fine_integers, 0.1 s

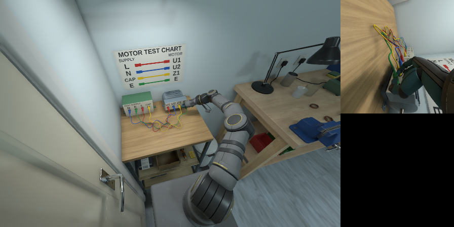R 613 -121 58, 55 16 -82, -3 98 18, 3, tips 16 27 90, 16 48 92, 6 37 53. Base. Head -14 48. Camera 16 138 693, 65 -17 -74, -25 -97 0
61340,-12060,5824,333,25434,2371,293,1579,2713,9034,1604,4790,9169,573,3741,5288,0,0,0,-2519,8313

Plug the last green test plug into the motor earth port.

61912,-12110,5815,343,25429,2357,0,1579,3657,8632,1716,3888,8670,575,3743,5279,3,2,0,-2515,8312
